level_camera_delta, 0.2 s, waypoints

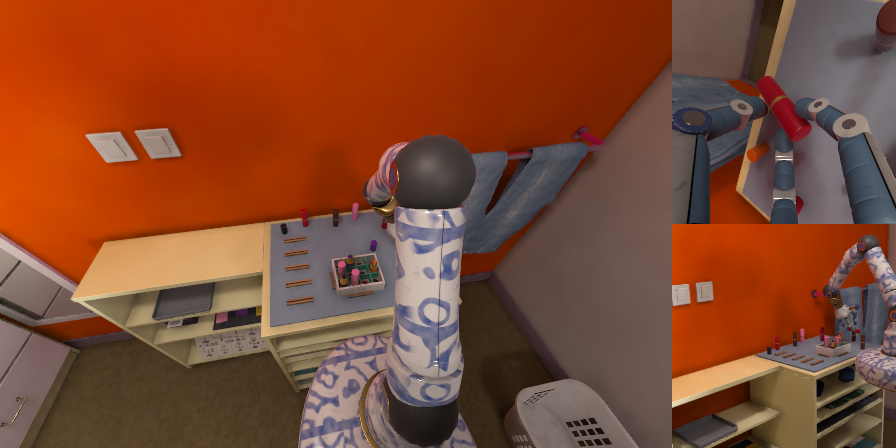R 249 603 475, 58 82 -5, -81 58 8, 30, tips 0 -28 146, 17 10 151, -18 11 151. Base. Camera 1551, 0 73 68, 100 0 0

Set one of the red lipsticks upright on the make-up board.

R501501499502500519485t500501501i496499499m504499498 B500500500
